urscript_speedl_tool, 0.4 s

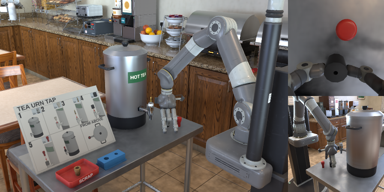R 121 734 1539, 0 100 0, 16 0 -99, 35, tips 0 -31 157, 30 114 166, 0 27 159, -30 116 164. Camera 759, 0 35 94, 100 0 0

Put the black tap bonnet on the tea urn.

speedl(in_tool([-0.007, 0.004, -0.172, 0.00, 0.00, -0.03]), a=5)
rq_move(221)
set_thumb([0.000, 0.000, 0.000])
set_index([0.000, -0.009, 0.004])
set_middle([0.000, 0.000, 0.000])
set_ring([0.000, -0.024, 0.016])
